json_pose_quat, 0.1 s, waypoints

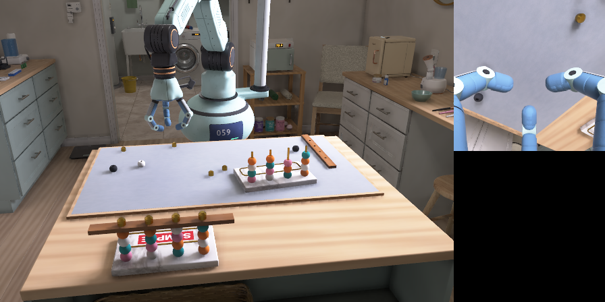R 494 -295 148, 2 1 -100, 100 -6 2, 40, tips 0 -28 132, 24 14 133, -24 14 132. Base. Camera 1562 -448 516, -88 27 -38, 30 95 -1
{"arm": {"position": [0.494, -0.295, 0.148], "rotation": [0.003, 0.727, 0.686, 0.009], "gripper": 0.040, "thumb": [0.000, -0.028, 0.132], "index": [0.024, 0.014, 0.133], "middle": [-0.024, 0.014, 0.132]}, "base": [0.000, 0.000, 0.000]}

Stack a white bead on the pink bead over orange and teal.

{"arm": {"position": [0.437, -0.360, 0.108], "rotation": [0.005, 0.728, 0.686, -0.002], "gripper": 0.039}}
